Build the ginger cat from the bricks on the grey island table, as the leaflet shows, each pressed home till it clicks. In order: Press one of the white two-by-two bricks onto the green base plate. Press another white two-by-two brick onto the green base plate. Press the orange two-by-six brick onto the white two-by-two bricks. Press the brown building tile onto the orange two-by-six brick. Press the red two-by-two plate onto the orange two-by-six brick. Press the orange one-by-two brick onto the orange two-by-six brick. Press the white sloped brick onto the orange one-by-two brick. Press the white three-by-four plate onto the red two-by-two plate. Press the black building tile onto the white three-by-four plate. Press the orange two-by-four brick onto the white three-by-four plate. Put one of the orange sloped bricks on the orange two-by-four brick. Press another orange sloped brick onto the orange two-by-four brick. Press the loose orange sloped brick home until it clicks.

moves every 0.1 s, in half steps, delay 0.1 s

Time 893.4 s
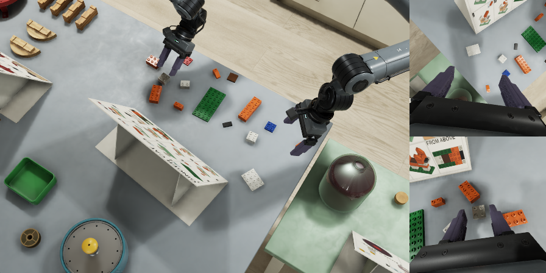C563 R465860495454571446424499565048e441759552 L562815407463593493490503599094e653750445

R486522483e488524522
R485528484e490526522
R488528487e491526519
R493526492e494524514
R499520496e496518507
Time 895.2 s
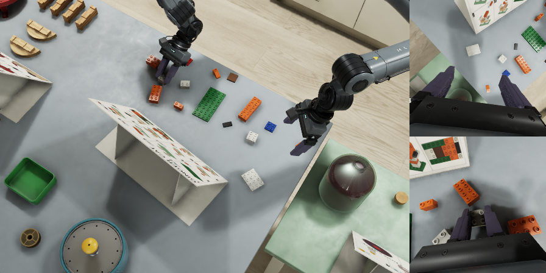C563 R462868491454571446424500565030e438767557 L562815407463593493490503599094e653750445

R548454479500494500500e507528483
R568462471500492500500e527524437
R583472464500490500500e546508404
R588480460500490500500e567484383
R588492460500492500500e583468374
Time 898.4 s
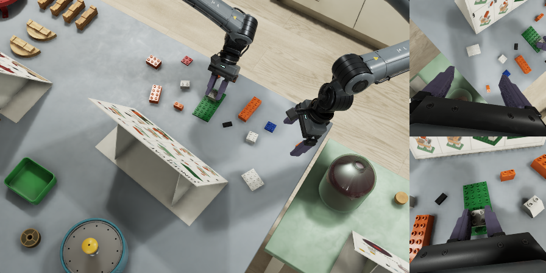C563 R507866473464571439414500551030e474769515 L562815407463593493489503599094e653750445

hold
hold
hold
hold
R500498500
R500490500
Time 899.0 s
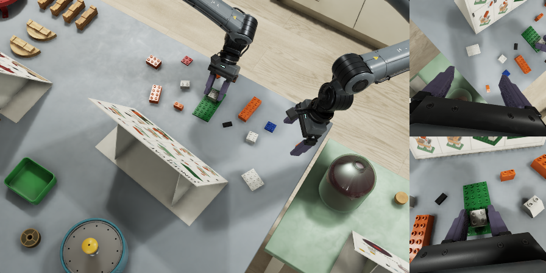C563 R507866473464571439414500551042e474769515 L562815407463593493489503599094e653750445

R500480500 L499504502500498500460
R500460500e506462498 L491518513499488504460
R497440503e503444497 L482534524499476511460
R480430517500498500500e478434517 L478544532498472513460
R457432532500496500500 L475546533498470513472
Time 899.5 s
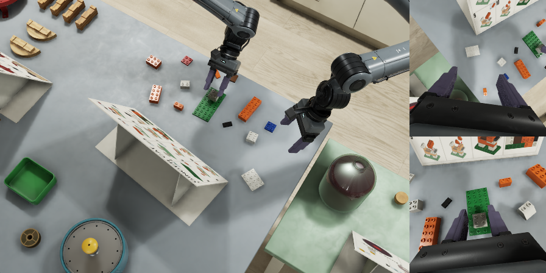C563 R507857473465571439414500550042e474761515 L560819410461591489480503598075e655752445

R436454545501492502500 L473548534498468513500
R425484555501490502500 L476548532496468514500
R422498560500490500500 L479548534495468512500
R425500556500490500500 L477548534495468512500
R434500550500490500500e402506666 L476546532493470512500
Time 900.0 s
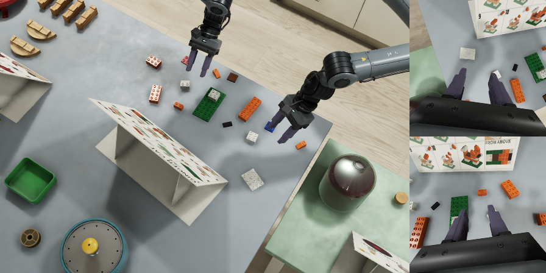C563 R489847486469571437410500544042e452750536 L554832419456586473451502587047e657760445

R446500542499492498500e420528675 L478548532493470511500
R458500534499494498500e446536652 L480548531491468511500
R468498525e473534617 L478546532491468511500
R483500512 L480548531490468509500
R494500502 L480548529490468507500
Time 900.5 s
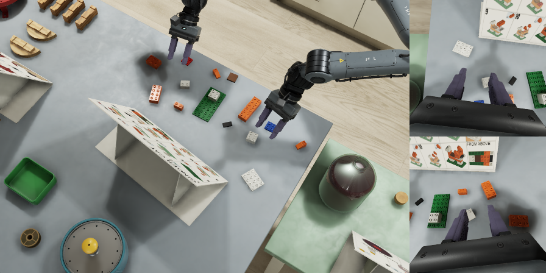C563 R475847497473571435408500539042e434756577 L547845428458578454427500568047e647767442

L482546529490470507500
L484542528490472507500e404542494
L485536527491478505500e410546500
L487528521494484502500e429548507
L495516510498490501500e460528506
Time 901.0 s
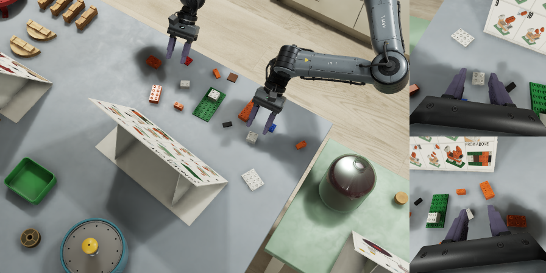C563 R474847497473571435408500539042e433757579 L542857436467570437411500546047e624779439

hold
hold
hold
L495512489
L491524478
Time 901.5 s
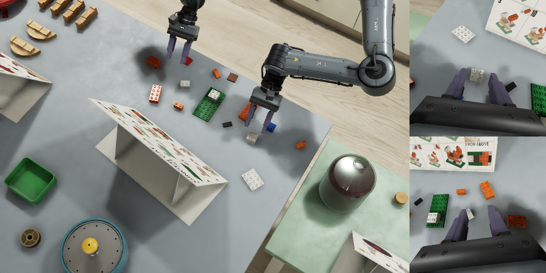C563 R474847497473571435408500538042e433757579 L542859438470570435409500542047e619783440

L492528475498500501500
L494526481
L496524489
L498520494
L499512498
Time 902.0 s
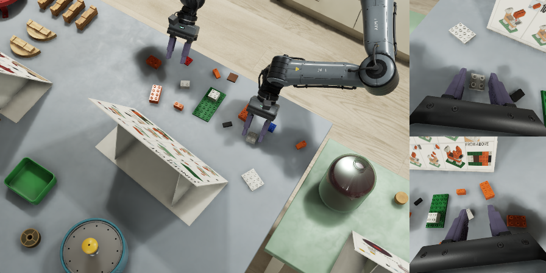C563 R474847497473571435408500539042e433757579 L539867432470569434409500542047e620782440

hold
hold
L501500502500500500472
hold
hold
hold
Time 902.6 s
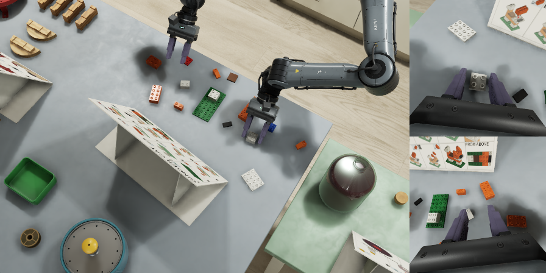C563 R474847497473571435408500538042e433757579 L539868432470569434409500542047e619782439

hold
hold
hold
hold
L486482510
L472464525
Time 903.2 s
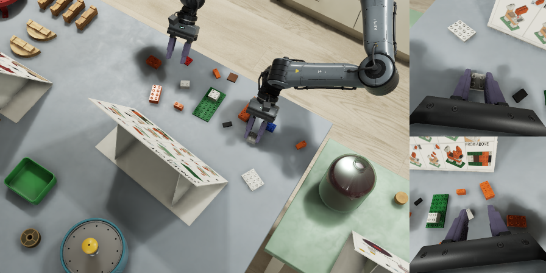C563 R474847497473571435408500538042e433757579 L539868432470569434409500542030e619782440

L450468542500502500500e440532510
L432482558500504500500e407532518
L422488566500506500500e383510528
L421490570500506500500e361464532
L426490565500504500500e359434539
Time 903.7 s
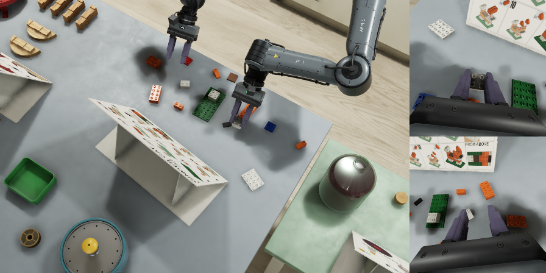C563 R474847497473571435408500539042e433757579 L525861445467569436411500546030e600788444

L430490559499504498500e378438546
L441492554499504498500e403450546
L451494546500504500500e426458546
L461494535e445466538
L470496526500502500500e458472534
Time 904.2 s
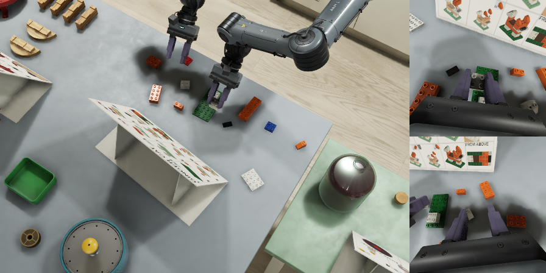C563 R474847497473571435408500539042e433757579 L507859461464569437413500549030e570773456

L484498515e472474523
L494498506e485480513
hold
hold
hold
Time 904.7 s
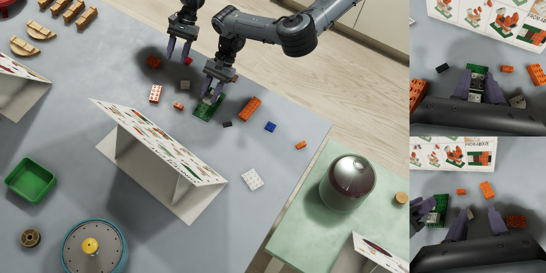C563 R474847497473571435408500538042e433757579 L502858465464569437413500550030e563767461

L492506488e498490501
L484512476e499490498
L484514474500502500500e506500494
L487518479e506506492
L494518487e501504496
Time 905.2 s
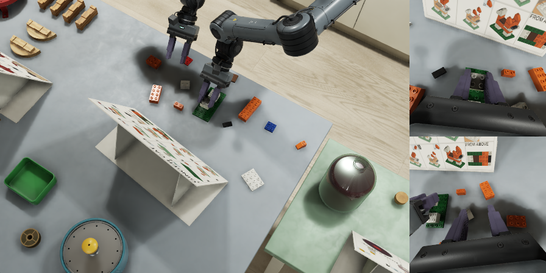C563 R474847497473571435408500539042e433757579 L500861461464569437414500550030e563766461

L498518494e501508502
L499514498
L501512502
L501510502
L500508500
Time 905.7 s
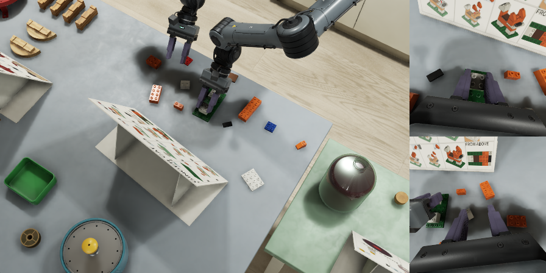C563 R474847497473571435408500538042e433757579 L499865459463569438414500551030e563768461

L502508499
L504514501502500499500
L507518502503500497500
L507518502
L507518502
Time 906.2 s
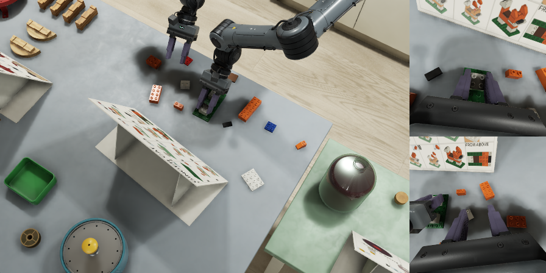C563 R474847497473571435408500539042e433757579 L499867459463569438414500551030e563769461

hold
hold
L504508501502500499500
L500502500500500500512
L500500500
hold
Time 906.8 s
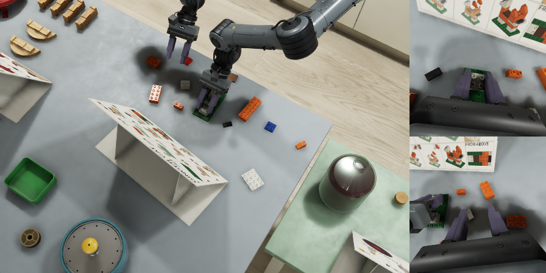C563 R474847497473571435408500538042e433757579 L499867459463569438414500551030e563769461

hold
hold
hold
L500498500
L500490500
L500480500
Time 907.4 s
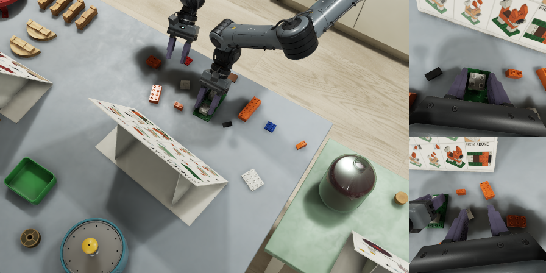C563 R474847497473571435408500538042e433757579 L499866459463569438414500551042e563769461

L504462501
L517446501500500500506
L550450506502504499500e524454476
L581464511502506499500e528438481
L598480512502508499500e526444484
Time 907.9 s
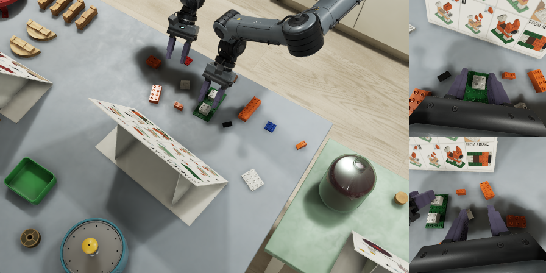C563 R474847497473571435408500538042e433757579 L504856460462569439415500552042e567761458

L602492513501508498500e520448492
L600502511501506498500e519462492
L595510510501506498500e519490488
L583516510501506498500e517508486
L566522509501506498500e515516487
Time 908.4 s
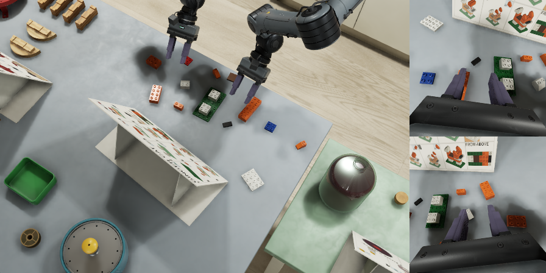C563 R474847497473571435408500538042e433757579 L531853463459571443419500558048e573750454

L540530507e510524491
L518534503502502499500e502528493
L504522501e501512498
Le498502501
hold
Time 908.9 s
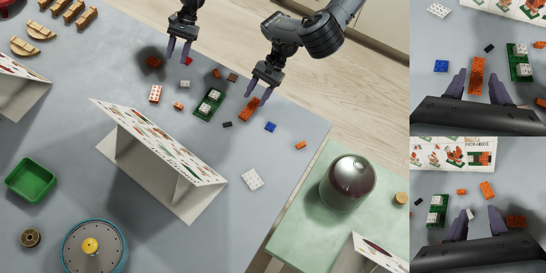C563 R474847497473571435408500538042e433757579 L541860465457572445421499561048e575755452

L500500500
hold
hold
L491512490
L484524482e529520479
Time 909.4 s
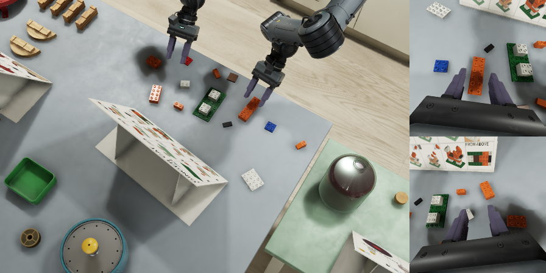C563 R474847497473571435408500538042e433757579 L541860465457572445421500561048e575755452

L485528479e541532471
L489528485e539532476
L493524492e529526485
L497520497e518520490
L498512501e508514493
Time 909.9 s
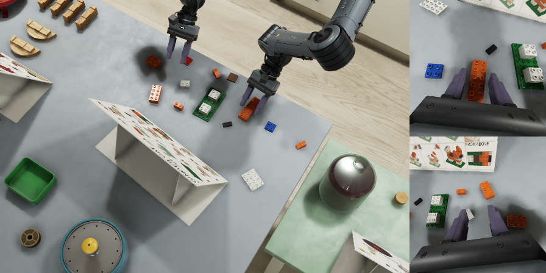C563 R474847497473571435408500538042e433757579 L538868460458572445421500561048e584762446

hold
hold
L500500500500500500472
hold
hold
hold
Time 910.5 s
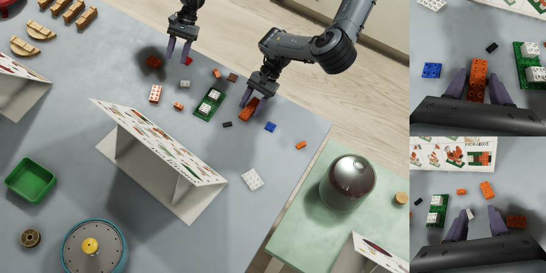C563 R474847497473571435408500538042e433757579 L538869460458572445421500561043e585764446

hold
hold
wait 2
L487480506e508508498
L472462513500498500500
L450464522500494500500e453506525
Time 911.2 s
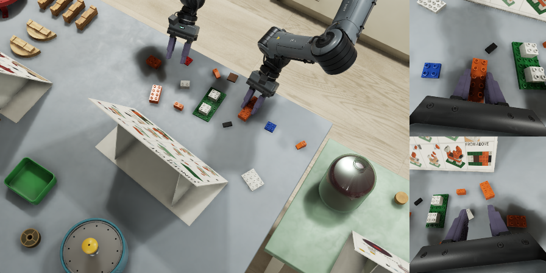C563 R474847497473571435408500538042e433757579 L537867461457572445421500561030e586765445

L428474531500490500500e406484554
L419480535498488501500e388462578
L423482534498490501500e397448586
L436486530499492498500e426456573
L449488524501494498500e455480550
